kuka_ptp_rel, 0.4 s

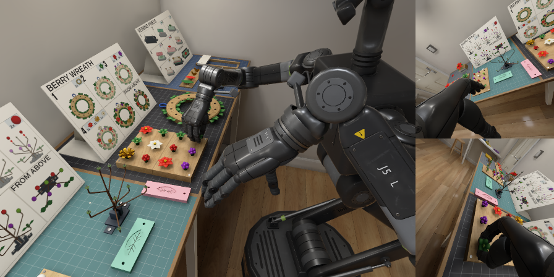R joints 61 43 -48 114 69 -76 2, 477 -116 43, 0 0 -100, 57 82 0, 11, tips 15 29 124, 24 56 125, 6 53 126, -10 40 66, -21 39 59. L joints 101 77 -50 122 87 -100 42, 402 338 271, 0 0 -100, -100 0 0, 96, tips 15 12 123, 21 -106 124, 4 -106 125, -13 -107 122, -28 -104 102. Torso joints 196. Base. Camera 480 663 633, -4 -80 -61, -100 4 2

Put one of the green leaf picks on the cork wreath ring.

R: PTP_REL {A1 1.39, A2 -0.18, A3 0.50, A4 0.22, A5 1.03, A6 -1.35, A7 0.61}
R: GRIP(0.0)
R: SET_thumb({thumb_x 1.0, thumb_y 3.9, thumb_z -1.0})
R: SET_index({index_x -0.5, index_y -3.9, index_z -1.5})
R: SET_middle({middle_x -0.2, middle_y -3.6, middle_z -1.7})
R: SET_ring({ring_x 0.1, ring_y -0.1, ring_z -3.5})
R: SET_little({little_x 1.5, little_y 1.1, little_z -4.2})
